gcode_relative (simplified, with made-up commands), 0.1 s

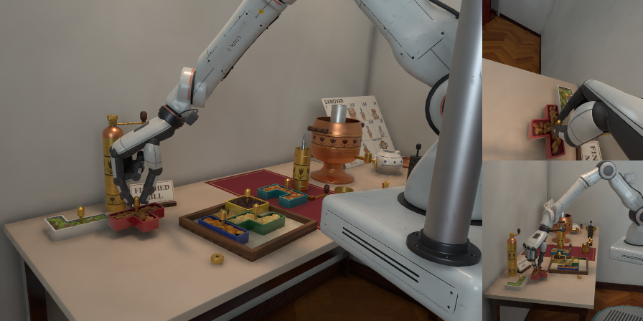R 506 476 82, 0 1 -100, 18 98 1, 0, tips 22 50 177, 23 81 178, 9 62 97, -14 57 86, -30 57 78. Camera -393 597 407, 89 -38 -25, -38 -92 4

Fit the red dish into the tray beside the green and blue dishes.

G91 G1 X-3.3 Y-4.0 Z22.7 A0.0 B0.0 C-3.1 S0.0
M100 (middle) 0.0 0.0 -1.5
M100 (ring) 0.0 0.1 -1.2
M100 (little) -0.1 0.3 -1.0
